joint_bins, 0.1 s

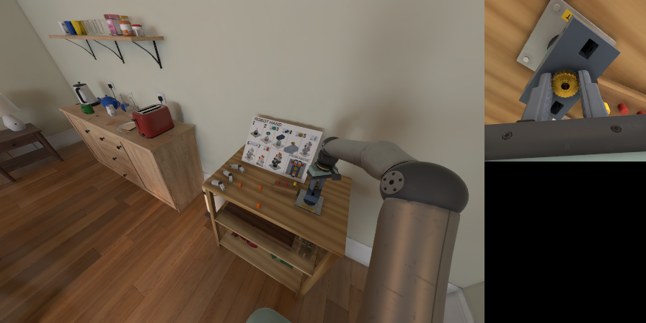R joints -3 41 19 78 -14 63 165, 628 157 918, 0 0 -100, -64 77 0, 27. Torso joints 462. Base. Camera 7 193 1485, 67 39 -63, 51 -86 0

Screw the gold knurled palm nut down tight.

128 128 128 128 128 128 128 0 128 128 128 128
